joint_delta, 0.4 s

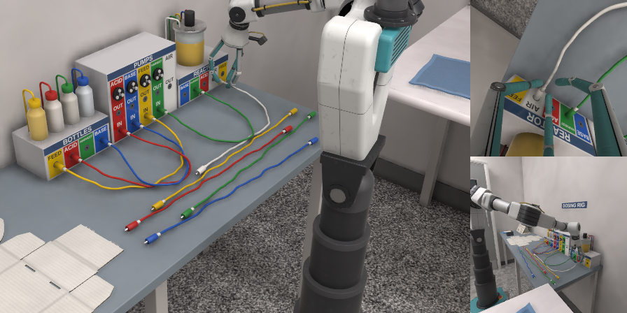R joints 51 67 -67 81 72 -62 -70, 589 -583 829, 22 -4 -97, 10 100 -2, 29, tips 0 -20 199, 19 11 199, -18 10 199. Torso joints 429. Base. Camera -275 1092 1795, 37 -75 -55, -89 -46 3

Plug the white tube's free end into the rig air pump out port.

R523543464626491467444499t500500500i500500500m500500500 T498 B500500500
